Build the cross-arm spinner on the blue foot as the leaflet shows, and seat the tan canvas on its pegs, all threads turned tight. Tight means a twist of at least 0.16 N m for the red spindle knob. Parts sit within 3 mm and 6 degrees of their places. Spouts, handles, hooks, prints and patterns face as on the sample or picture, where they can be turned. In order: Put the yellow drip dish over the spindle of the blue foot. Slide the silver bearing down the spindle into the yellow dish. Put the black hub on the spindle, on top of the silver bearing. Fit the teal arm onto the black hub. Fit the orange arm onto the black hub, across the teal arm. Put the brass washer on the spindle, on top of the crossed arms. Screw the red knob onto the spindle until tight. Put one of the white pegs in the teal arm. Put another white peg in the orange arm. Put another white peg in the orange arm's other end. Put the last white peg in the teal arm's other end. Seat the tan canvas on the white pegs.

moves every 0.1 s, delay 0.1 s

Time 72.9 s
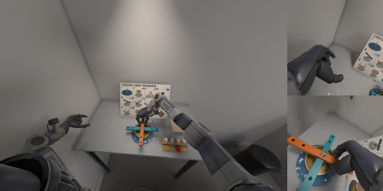C541 R498660353498597477400500506019t516529624i524563625m506563625r490543556l478542551e557598298 L410631338565559548559500419041t515492625i515415626m506457574r490459566l479461560e443639248

R500499499
R502499499
hold
R502499498
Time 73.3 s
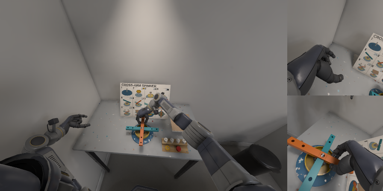C541 R499660354498597477400500506019t516529624i524563625m506563625r490543556l478542551e557598298 L410631338565559548559500419041t515492625i515415626m506457574r490459566l479461560e443639248

Rt501518494
R501500498
hold
hold
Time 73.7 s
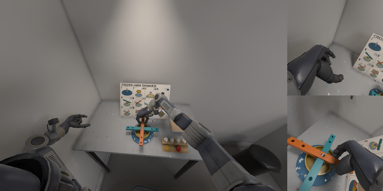C541 R499660353498597477400500506019t515530624i524563625m506563625r490543556l478542551e557599298 L410631338565559548559500419041t515492625i515415626m506457574r490459566l479461560e443639248

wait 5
R501500498
R501501498
R501502498
R500502498t501513496i499493498m500494498
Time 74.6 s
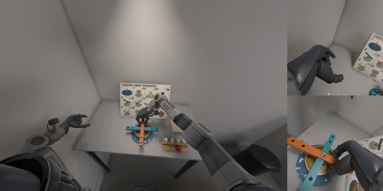C541 R499661353498597477400500506019t515530624i524563625m506563625r490543556l478542551e557599298 L410631338565559548559500419041t515492625i515415626m506457574r490459566l479461560e443639248

Rt500504499i500498499m500498499
R501498499t500499500i500501500m500501500
Rt500498500i500502500m500502500
Rt500497500i500503500m500503500
